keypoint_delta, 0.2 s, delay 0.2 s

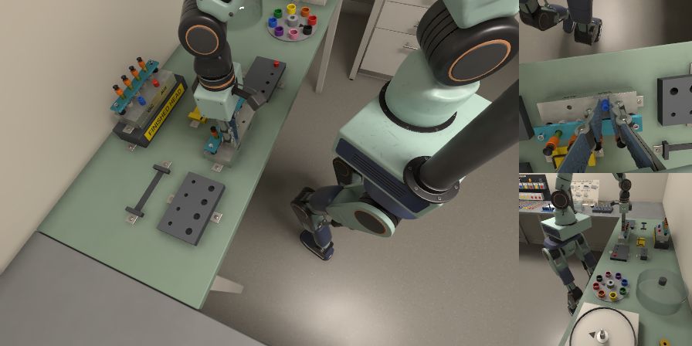R -93 511 349, -1 100 0, -25 0 -97, 14. Camera 1430, -5 90 44, 100 5 0

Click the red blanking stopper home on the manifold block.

R500493500503499511497499489
